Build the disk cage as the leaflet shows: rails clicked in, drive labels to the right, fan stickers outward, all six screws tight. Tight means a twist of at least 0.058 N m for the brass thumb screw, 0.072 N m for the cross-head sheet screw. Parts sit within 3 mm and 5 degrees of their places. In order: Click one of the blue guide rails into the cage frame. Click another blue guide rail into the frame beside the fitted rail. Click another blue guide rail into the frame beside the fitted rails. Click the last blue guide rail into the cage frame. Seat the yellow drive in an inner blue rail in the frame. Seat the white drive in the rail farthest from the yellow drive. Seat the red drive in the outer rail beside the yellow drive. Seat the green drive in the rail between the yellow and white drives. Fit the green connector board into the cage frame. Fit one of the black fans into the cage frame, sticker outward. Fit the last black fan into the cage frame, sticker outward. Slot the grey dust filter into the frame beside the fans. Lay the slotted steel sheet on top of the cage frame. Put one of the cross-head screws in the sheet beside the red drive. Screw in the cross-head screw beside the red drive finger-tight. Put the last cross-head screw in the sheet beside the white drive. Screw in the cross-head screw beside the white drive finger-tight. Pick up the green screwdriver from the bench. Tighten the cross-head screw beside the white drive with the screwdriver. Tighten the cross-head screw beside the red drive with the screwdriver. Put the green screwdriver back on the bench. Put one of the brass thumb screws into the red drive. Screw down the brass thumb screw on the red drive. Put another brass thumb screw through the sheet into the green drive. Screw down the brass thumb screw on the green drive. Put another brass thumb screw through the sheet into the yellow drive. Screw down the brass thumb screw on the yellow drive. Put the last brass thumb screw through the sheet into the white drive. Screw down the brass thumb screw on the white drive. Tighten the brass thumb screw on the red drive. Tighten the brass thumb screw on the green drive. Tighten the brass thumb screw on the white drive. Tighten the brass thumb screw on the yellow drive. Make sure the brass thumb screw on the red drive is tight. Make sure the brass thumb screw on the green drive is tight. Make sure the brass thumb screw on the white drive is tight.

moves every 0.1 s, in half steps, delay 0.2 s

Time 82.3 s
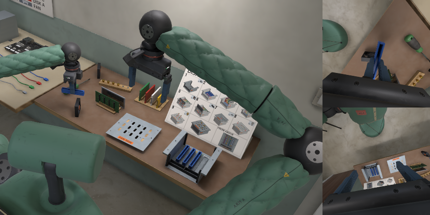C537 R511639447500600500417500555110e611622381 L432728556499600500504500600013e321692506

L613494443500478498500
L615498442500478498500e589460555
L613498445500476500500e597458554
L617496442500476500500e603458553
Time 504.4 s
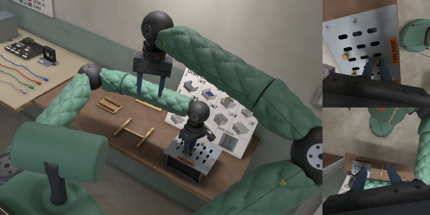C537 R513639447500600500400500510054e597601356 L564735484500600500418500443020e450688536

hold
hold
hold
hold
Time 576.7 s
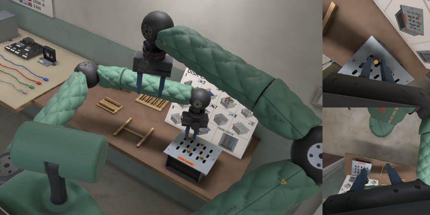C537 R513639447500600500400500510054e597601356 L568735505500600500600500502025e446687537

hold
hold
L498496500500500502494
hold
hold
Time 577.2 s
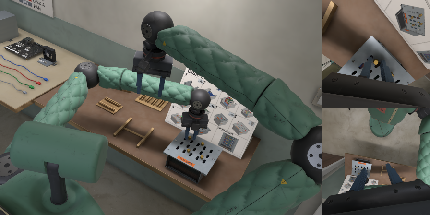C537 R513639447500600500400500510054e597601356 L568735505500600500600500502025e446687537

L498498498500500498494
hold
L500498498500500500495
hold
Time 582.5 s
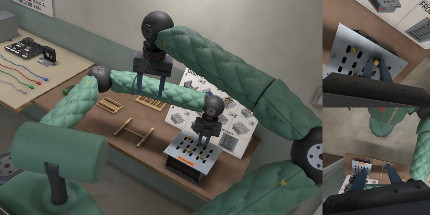C537 R513639447500600500400500510054e597601356 L581736496501600500597499476019e460687532

L498496500500500500495
hold
L498496500500500500496
L498496500500500500504
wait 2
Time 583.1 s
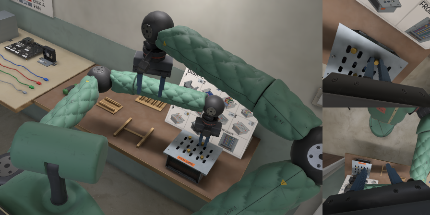C537 R513639447500600500400500510054e597601356 L581736496500600500597500476013e460687532

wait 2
L498496500500534500500e502504500
L498496500500568500500
L498496498500578500500
L498496498500580498500e506514499
L498496498500582498500
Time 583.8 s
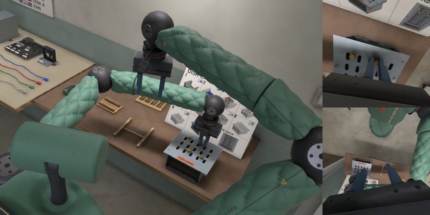C537 R513639447500600500400500510054e597601356 L581736496499600499580500440013e461688532

L498496498500574498500
L498496498500546500500
hold
hold
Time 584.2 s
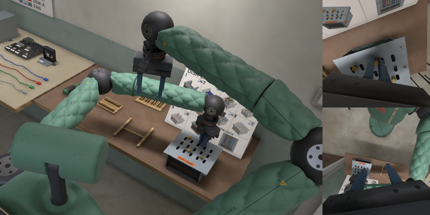C537 R513639447500600500400500510054e597601356 L581736496500600499541500409013e461690532

hold
L498496498500500498512
hold
hold
hold
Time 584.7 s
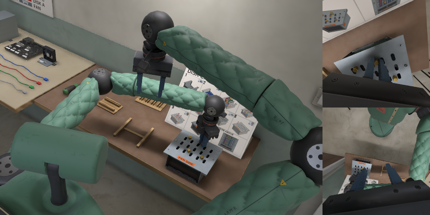C537 R513639447500600500400500510054e597601356 L581736496500600499540499408023e461690532

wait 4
L496498501
hold
hold
hold
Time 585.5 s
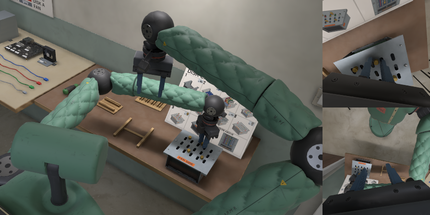C537 R513639447500600500400500510054e597601356 L581736496500600499540499408025e460690532

L497474490500494500500
L494456477500484500500e507480495
L491464453502460500500e513476492
L488484431502436500500e515484492
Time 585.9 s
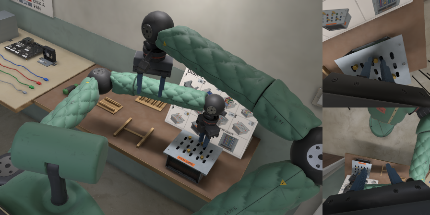C537 R513639448500600500400500510054e597601356 L581731494500600499545499411025e461687532

L487492427500430500500e517490491
L488494435500438500500e517490491
L489502453500456500500
L492510475498478500500
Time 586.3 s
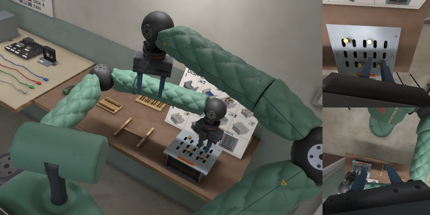C537 R513639447500600500400500510054e597601356 L579729479500600501582500443025e464682530

L497506490498492500500
L498500498
L498496498500500500500
hold
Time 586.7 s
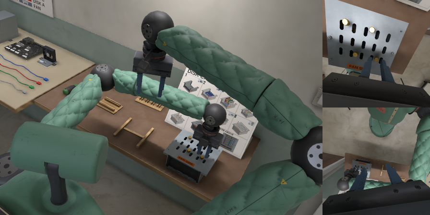C537 R513639448500600500400500510054e597601357 L578731476500600500587500451025e465683530

hold
L496498501
hold
hold
L498504500
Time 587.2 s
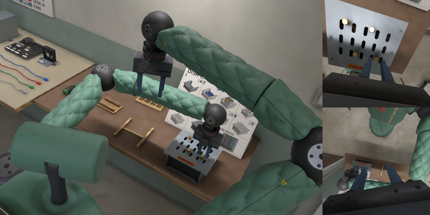C537 R513639447500600500400500510054e597601356 L578731476500600500587500451025e465683530

L500512498500498500500
L500516498
L498514500
L496510501
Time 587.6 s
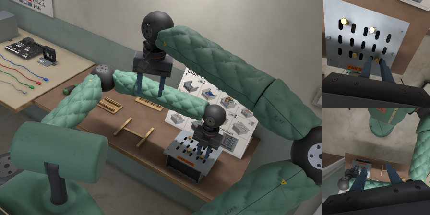C537 R513639447500600500400500510054e597601356 L578733476500600500588500452025e465685530

L496506499
hold
hold
L498496500
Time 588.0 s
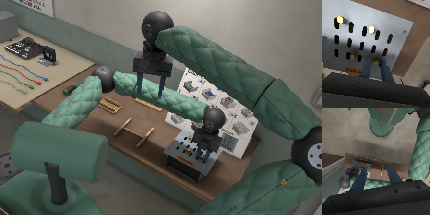C537 R513639447500600500400500510054e597601357 L578736476500600500588500452025e465686530

hold
L498496500500500500494
hold
L498498498
L498498498500500500494
hold
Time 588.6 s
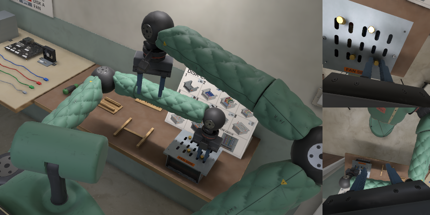C537 R513639447500600500400500510054e597601356 L578736476500600500588500452019e465686530

L496496499500500500495
hold
L496496499500500500496
L496496499500500500504
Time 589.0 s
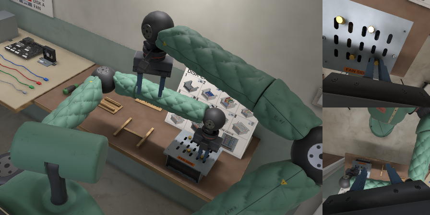C537 R513639447500600500400500510054e597601356 L578736476500600500588500452013e465686530

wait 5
L496496499500534500500e504508499
L496496499500568500500
L496496501500580500500
L496498501500580500500e502518502
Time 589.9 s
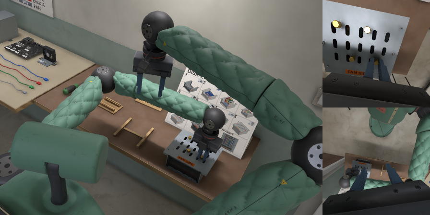C537 R513639447500600500400500510054e597601356 L578736476500600500573500432013e465687530

L496498501500578500500
L496498501500576500500
L498498500500548500500
L498498500500516500500
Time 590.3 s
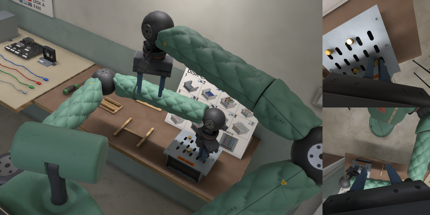C537 R513639447500600500400500510054e597601357 L578736476500600500522500403013e465689530

hold
hold
L496498501500500500512
hold
hold
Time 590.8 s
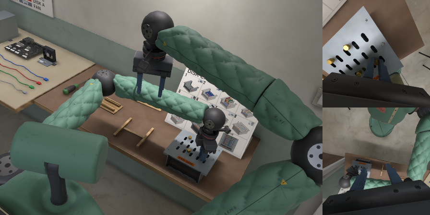C537 R513639447500600500400500510054e597601357 L578736476500600500515500401013e465690530

hold
L498496498
hold
hold
hold
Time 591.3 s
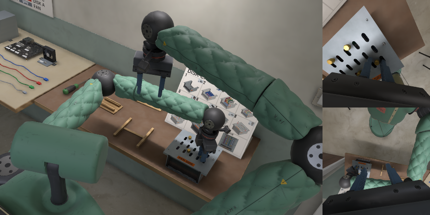C537 R513639447500600500400500510054e597601357 L578736476499600500515500401025e465690530

hold
L490476503500494498500e496492501
L483458509500486498500e488478502
L476466514500462500500e477484508
L468484517500438500500e471492510
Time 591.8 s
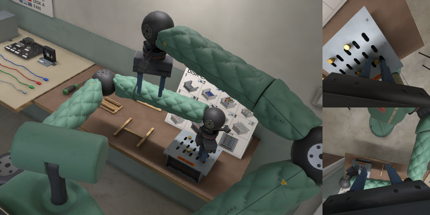C537 R513639447500600500400500510054e597601357 L577733477500600500519500402025e463687531

L465492520500428500500e464496514
L461494522500426500500e465494511
L463494522500432500500e463494512
L468496519500440500500e467498511
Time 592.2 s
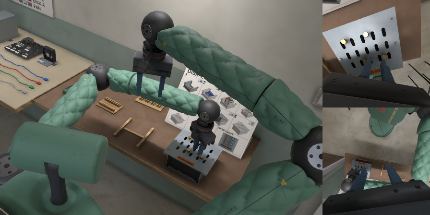C537 R513639447500600500400500510054e597601356 L571730481500600500560500420025e456684533

L475504512500458500500
L485510506500478500500
L492506503500492500500
hold
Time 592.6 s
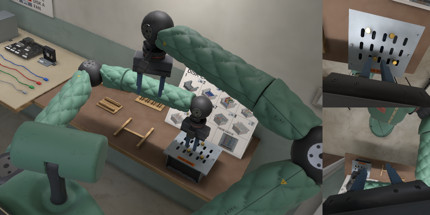C537 R513639447500600500400500510054e597601356 L565730484500600500586500449025e450683535

hold
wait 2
L499504496500498500500
L499512494
L499516496
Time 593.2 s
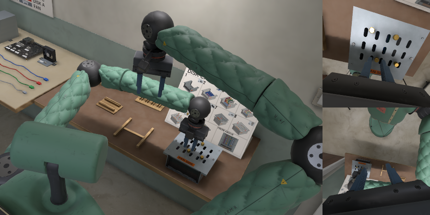C537 R513639447500600500400500510054e597601356 L564731485500600500587500451025e450683535

L498514498
L498510498
L498506498
hold
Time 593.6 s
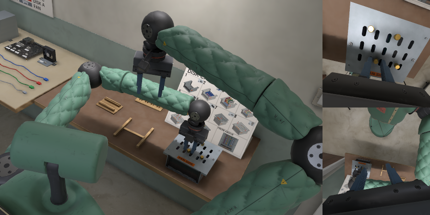C537 R513639447500600500400500510054e597601356 L565735484500600500588500452025e450686535

hold
hold
L498496500500500500494
hold
hold
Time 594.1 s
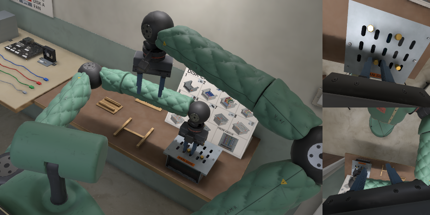C537 R513639447500600500400500510054e597601356 L565736484500600500588500452025e450686535

L498498498500500500494
hold
L498498498500500500495
hold
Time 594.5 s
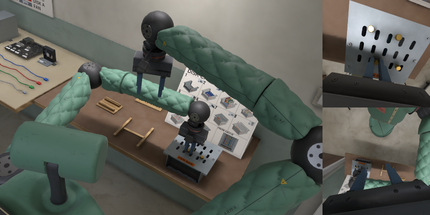C537 R513639447500600500400500510054e597601356 L565735484500600500588500452014e450686535

hold
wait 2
L498498498500534500500e504508499
L498498498500568500500
L498498498500578500500
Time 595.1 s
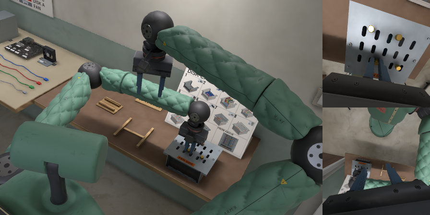C537 R513639447500600500400500510054e597601356 L565736484500600500582500443013e450686535

L500498500500580498500e504518501
L500498498500578498500
L498498498500574500500
L498498498500546500500
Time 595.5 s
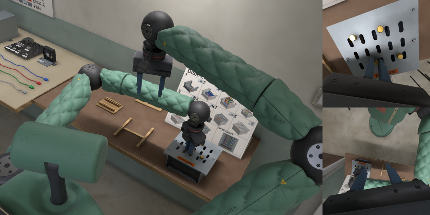C537 R513639447500600500400500510054e597601356 L565736484500600500535500406013e450688536

hold
hold
hold
L498498498500500500512
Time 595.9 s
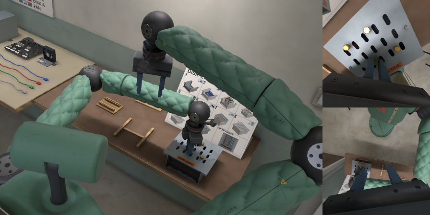C537 R513639447500600500400500510054e597601356 L565736484500600500515500401013e451690536

hold
hold
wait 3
L498460498500500500535e502484498
L492422499e495464497
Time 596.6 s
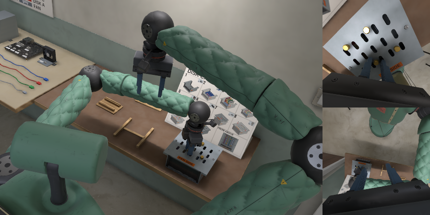C537 R513639447500600500400500510054e597601356 L565736484500600500515500401025e451690536

L470398501e478454499
L444398502e456458505
L426406505e441466509
L418422506e435474510
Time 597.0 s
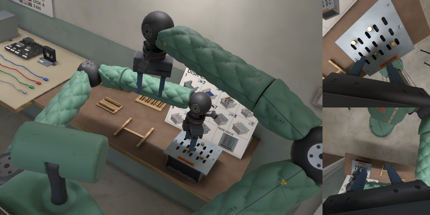C537 R513639447500600500400500510054e597601356 L560719484500600500516500401060e445679536

L436444504500500500500e450480505
L460466502
L482482499
hold
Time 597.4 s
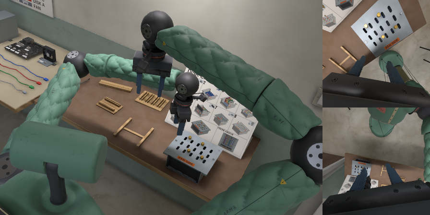C537 R513639447500600500400500510054e597601356 L546704485501600500515500401060e434673537

L500498498
hold
hold
hold
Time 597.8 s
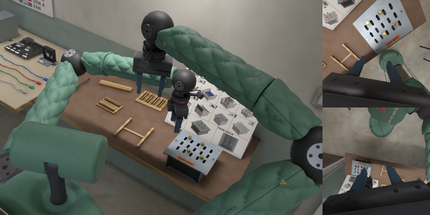C537 R513639448500600500400500510054e597601357 L545703486500600500515500401060e433673537

hold
L500498498
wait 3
L518522495500482500465
L538548494500464500500
L556570496500450500500
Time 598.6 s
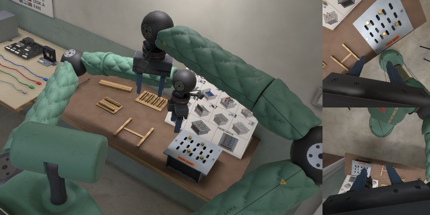C537 R513639448500600500400500510054e597601356 L545704486500600500518500402060e435674537

L566584494500438500500e552530496
L564580494500440498500e555526492
L554570494502446498500e547528493
L532550495500466498500e530530498
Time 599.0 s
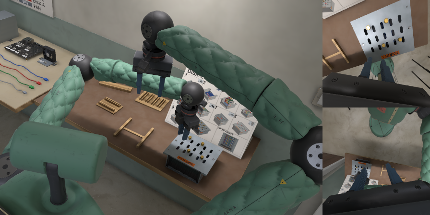C537 R513639448500600500400500510054e597601357 L558720485499600500555500417025e446679535

L512530498500486498500e516522500
L502512500
hold
L498498500
